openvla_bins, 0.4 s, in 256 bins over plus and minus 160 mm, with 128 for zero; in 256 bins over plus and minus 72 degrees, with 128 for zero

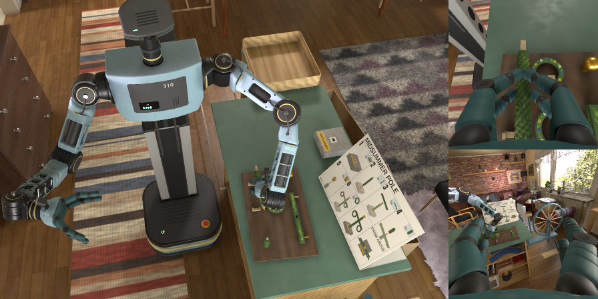R -392 195 1122, 99 14 -3, -14 86 -49, 112, tips 19 -66 131, 19 66 131, -19 66 131, -19 -66 131. L 147 140 1585, -13 -15 98, 99 -5 12, 0, tips 19 6 130, 19 -7 130, -19 -17 131, -19 17 131. Base. Camera 1444, -1 -59 -81

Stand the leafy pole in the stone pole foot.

128 127 128 128 128 128 255 128 128 128 128 128 128 128 128 128 128 128 128 196 85 141 97 102 133 0 128 129 128 128 128 128 128 128 128 128 128 128 128 128 128
